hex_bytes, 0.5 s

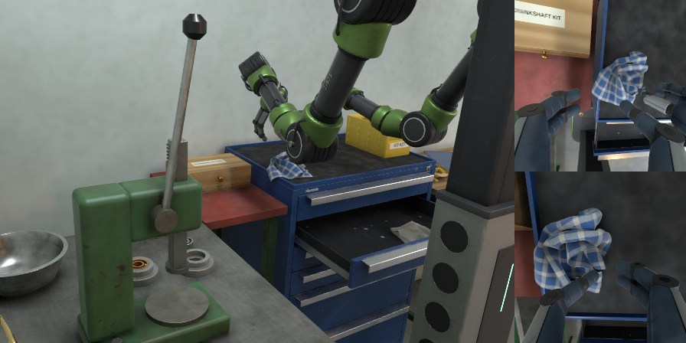R 189 464 1565, -11 99 11, 80 2 59, 24, tips 0 -11 145, 12 31 147, -12 31 147. L 70 376 1479, 3 97 22, 85 -14 51, 55, tips 0 37 145, 12 -35 147, -12 -36 146. Base. Camera 1489, 2 33 95, 100 -6 0

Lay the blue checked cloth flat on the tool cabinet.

8327E994583586A704CDB8008008008008008008008008008008008008008008008FD800800800800800800800800800800800800
